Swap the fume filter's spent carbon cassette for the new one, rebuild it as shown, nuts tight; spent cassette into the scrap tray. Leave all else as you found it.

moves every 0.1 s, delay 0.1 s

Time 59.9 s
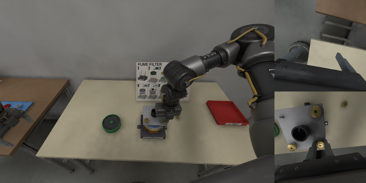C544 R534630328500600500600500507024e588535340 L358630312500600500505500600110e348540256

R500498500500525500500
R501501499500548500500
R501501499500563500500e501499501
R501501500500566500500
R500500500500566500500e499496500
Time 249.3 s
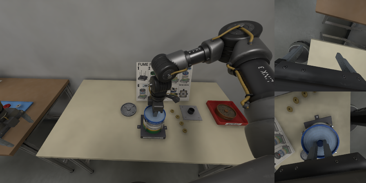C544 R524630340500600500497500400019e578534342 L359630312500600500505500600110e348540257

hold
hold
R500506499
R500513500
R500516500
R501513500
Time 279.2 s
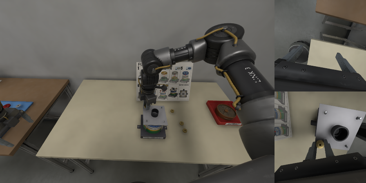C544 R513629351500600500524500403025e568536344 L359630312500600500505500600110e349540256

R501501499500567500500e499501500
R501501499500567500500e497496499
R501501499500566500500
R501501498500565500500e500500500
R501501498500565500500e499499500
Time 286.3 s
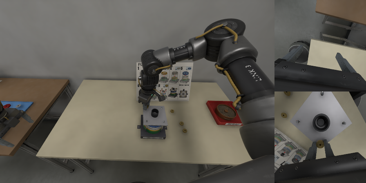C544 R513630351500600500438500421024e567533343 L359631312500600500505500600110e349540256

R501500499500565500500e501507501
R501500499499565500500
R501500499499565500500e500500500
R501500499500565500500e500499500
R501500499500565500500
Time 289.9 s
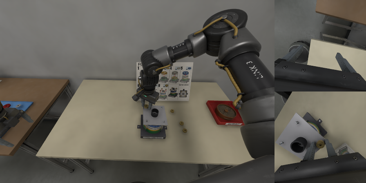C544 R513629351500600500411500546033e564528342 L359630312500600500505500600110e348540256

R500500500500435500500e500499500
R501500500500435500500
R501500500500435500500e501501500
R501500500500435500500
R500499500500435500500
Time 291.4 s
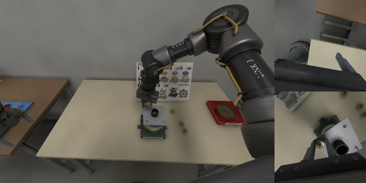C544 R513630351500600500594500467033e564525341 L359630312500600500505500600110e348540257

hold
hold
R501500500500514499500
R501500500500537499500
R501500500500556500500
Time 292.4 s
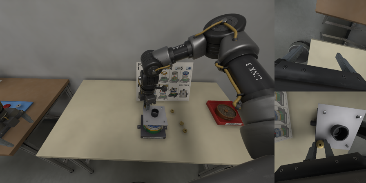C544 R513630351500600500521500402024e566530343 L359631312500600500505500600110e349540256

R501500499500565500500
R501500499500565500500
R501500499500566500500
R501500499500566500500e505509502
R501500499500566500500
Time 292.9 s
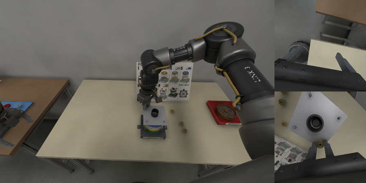C544 R513630351500600500422500437024e568535343 L359631312500600500505500600110e349540256

R501500499500565500500e501500500
R501500499500565500500e499496499
R501500499500565500500
R501500499500566500500e501501500
R501500499500566500500e501499500
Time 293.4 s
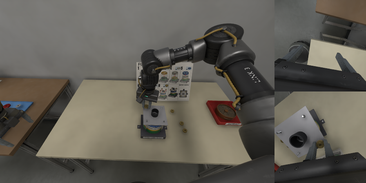C544 R513630351500600500409500541024e568536344 L359630312500600500505500600110e349540256

R501500499500566500500
R501500499500565500500e502505501
R501500499500565500500e499496499
R501500499500566500500
R501500499500566500500
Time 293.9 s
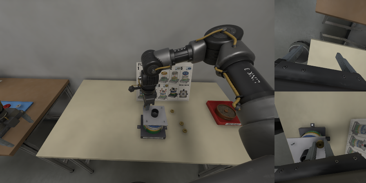C544 R513630351500600500496500600024e569537344 L359631312500600500505500600110e349540256

R501500499500565500500e499499500
R501500499500565500500
R501500500500565500500e499500500
R501500500500552500500
R501500500500529500500
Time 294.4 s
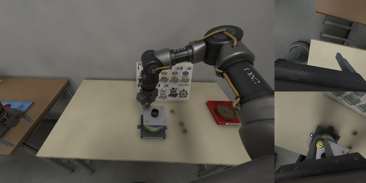C544 R513630351500600500586500551024e569537344 L359631312500600500505500600110e349540257

R501500500500510500500
hold
hold
R501500500500500500510
R501500500500500500509
hold
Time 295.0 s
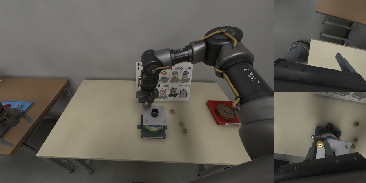C544 R513630351500600500593500536024e569538344 L359631312500600500505500600110e349540257

hold
R500500499500496500500
R499500499500475500500
R499499500500453500500e497493499
R500499500500439500500
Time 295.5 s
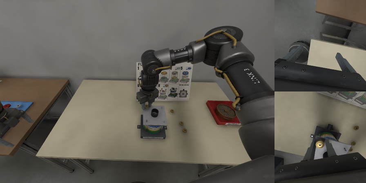C544 R513630351500600500584500554033e569538344 L359630312500600500505500600110e348540257

R500500500500435500500e495488498
R500500500500434500500
R500499500500434500500
R500500500500435500500e497491498
R501500500500435500500
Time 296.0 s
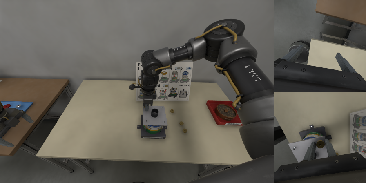C544 R513630351500600500491500600033e567533343 L359631312500600500505500600110e349540257

R500500500500435500500e494488497
R500499500500434500500
R500499500500434500500
R500500499500434500500e494489497
R500500500500434500500
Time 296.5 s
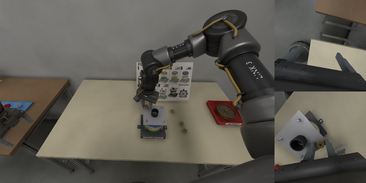C544 R513630351500600500407500537033e565528342 L359630312500600500505500600110e349540257

R501500500500435500500e499497499
R501500500500435500500
R500500500500435501500
R500500500500434500500e500499500
R500499500500434500500
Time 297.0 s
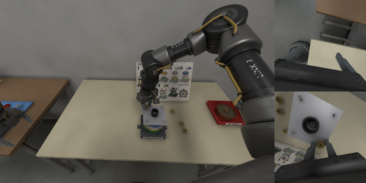C544 R513630351500600500425500434033e563525341 L359630312500600500505500600110e348540256

R500500500500434500500e502503501
R500500500500435500500
R500500499500435500500
R500500500500435500500e502502501
R500500500500434500500
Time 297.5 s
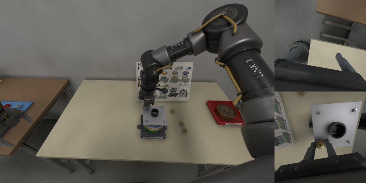C544 R513630351500600500525500403033e563525341 L359630312500600500505500600110e348540256

R501500500499434500500
R501499500500434500500
R500500500500439500480
R500500499500459500500
hold
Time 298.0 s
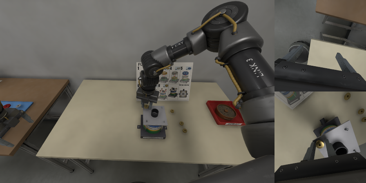C544 R513630351500600500597500475029e562523341 L359631312500600500505500600110e348540257

hold
R501499500500504500500
R501500500500524500500
R501500500500548500500
R501500500500562500500
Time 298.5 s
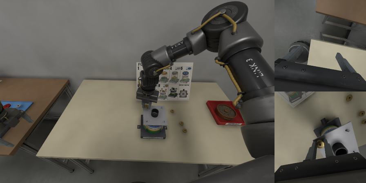C544 R513630351500600500593500463024e562524341 L359631312500600500505500600110e349540257

R501500500500565500500e504507502
R501500500500565500500
R501500500500565500500
R501500500500566500500
R501500499500566500500
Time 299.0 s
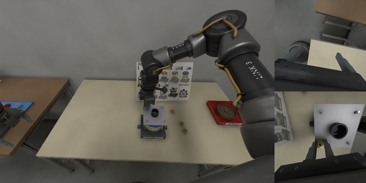C544 R513630351500600500510500401024e565528342 L359631312500600500505500600110e349540256

R501500499500565500500
R501500499500565500500e505509502
R501500499500565500500
R501500499500565500500
R501500499500565500500
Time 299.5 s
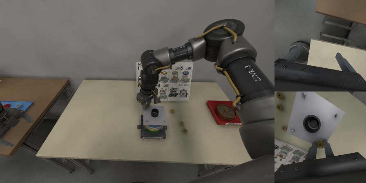C544 R513630351500600500416500446024e567533343 L359630312500600500505500600110e349540256

R501500499500565500500e502507501
R501500499500565500500
R501500499500566500500e500498500
R501500499500566500500
R501500499500566500500e500500500
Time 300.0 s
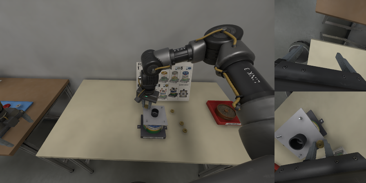C544 R513630351500600500414500551024e569537344 L359631312500600500505500600110e349540256

R501500499500565500500e499497499
R500500499500565500500
R500500499500565500500e502504501
R500500499500566500500e499500500
R500500499500566500500e500497500
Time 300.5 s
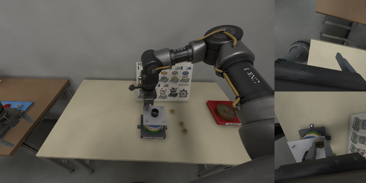C544 R513630351500600500506500600024e569537344 L359630312500600500505500600110e349540256

R500500499500565500500
R500500500500565500500e502506501
R500500500500561500500
R501499500500541500500
hold
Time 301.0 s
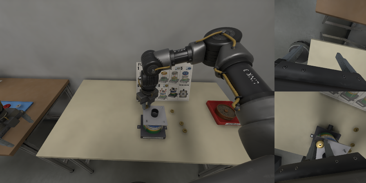C544 R513630351500600500590500544024e569539344 L359631312500600500505500600110e348540257

hold
hold
R501499500500500500510
R501499500500500500509
hold
hold
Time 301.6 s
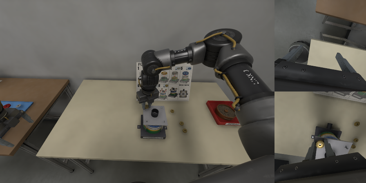C544 R513630351500600500593500536033e570539344 L359631312500600500505500600110e349540257

R500500500500496500500
R500500500500476500500
R499500500500453500500e497493499
R500500499500438500500
R500500499500434500500e495488498
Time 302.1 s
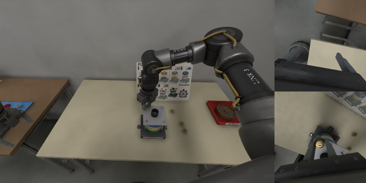C544 R513630351500600500571500570033e569538344 L359631312500600500505500600110e348540257

R500500499500435500500
R500500500500435500500
R500500500500435500500e496490498
R500500500500435500500
R500499500500435500500
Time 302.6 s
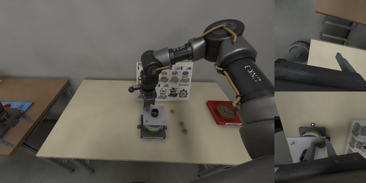C544 R513630351500600500470500595033e567533343 L359630312500600500505500600110e348540257

R500499500500435500500e495490498
R501500500500434500500
R500500500500434501500e495488497
R500500500500435501500
R500499500500435500500
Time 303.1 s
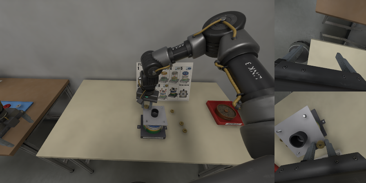C544 R513630351500600500401500516033e565529342 L359631312500600500505500600110e348540257

R501499500500435500500
R500500500500435500500e498497499
R500500500500435500500
R500500500500435500500e502503501
R500500500500435500500
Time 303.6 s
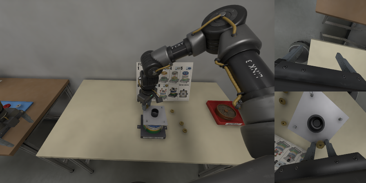C544 R513630351501600500441500420033e563525341 L359630312500600500505500600110e348540257

R501500500500435501500
R500500500500434500500e501500500
R500499500500434500500
R500500499500434500500e502504501
R500500500500435500500
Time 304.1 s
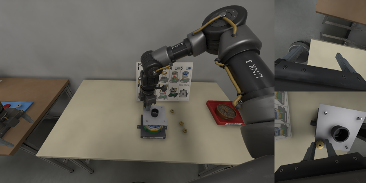C544 R513630351500600500545500411033e563526341 L359630312500600500505500600110e348540257

R500500500499435500500
R501500500500439500480
R500499500500459500500
R500500499500482500500
hold
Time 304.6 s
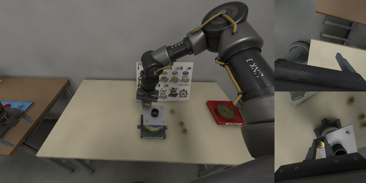C544 R513630351500600500598500480025e562524341 L359630312500600500505500600110e349540256

R501500499500504500500
R501500499500525500500
R501500499500548500500
R501500499500562500500
R501500499500565500500
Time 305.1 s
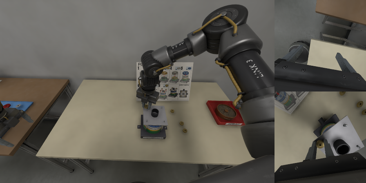C544 R513630351500600500583500444025e563525341 L359630312500600500505500600110e349540256

R501500499500566500500
R501500499500566500500
R501500499500565500500e503508502
R501500499500565500500
R501500499500565500500
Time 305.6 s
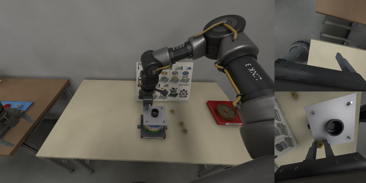C544 R513630351500600500487500401025e566531343 L359630312500600500505500600110e349540256

R501500499500566500500
R501500499500566500500
R501500499500566500500e505510502
R501500499500565500500
R501500499500566500500e503505501
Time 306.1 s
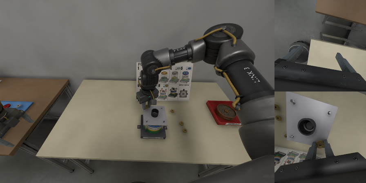C544 R513630351500600500406500466025e568536344 L359631312500600500505500600110e349540256

R501500499500566500500e500499500
R501500499500566500500
R501500499500566500500e501501500
R501499499500567500500e499496499
R501499500500567500500
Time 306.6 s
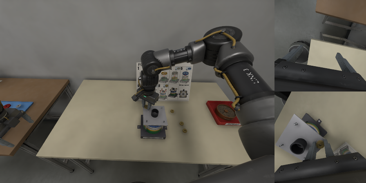C544 R513631351500600500427500568025e569538344 L359631312500600500505500600110e349540257

R501500499500567500500e501502500
R501500499500567500500e500499500
R501500499500567500500e500498500
R500500499500568500500
R500500499500567500500e500501500
